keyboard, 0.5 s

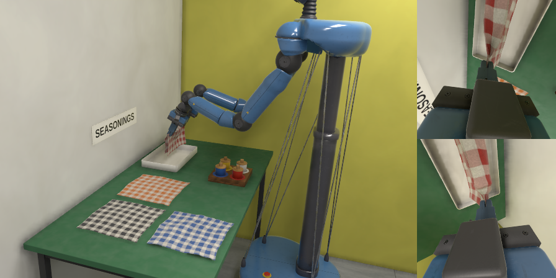R -122 620 2147, -41 90 13, -86 -43 27, 2. L -179 622 1958, -41 90 13, 86 43 -27, 3. Base. Camera 1614, 1 31 95, 100 -4 0

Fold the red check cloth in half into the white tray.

R> f1 L> x3 B 0 -3 0.0
